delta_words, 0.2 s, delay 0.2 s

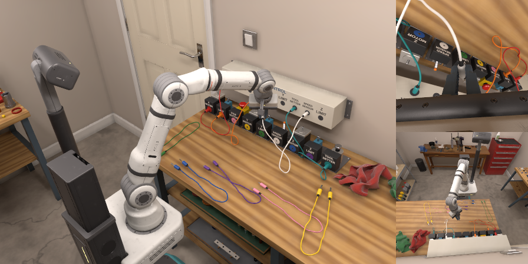R 192 888 1307, 5 93 37, -99 -1 14, 11. Base. Camera 1110, -5 59 81, 100 9 0

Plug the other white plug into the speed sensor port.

R right 18 down 5 away 14 cw 27 close 11 B500500500
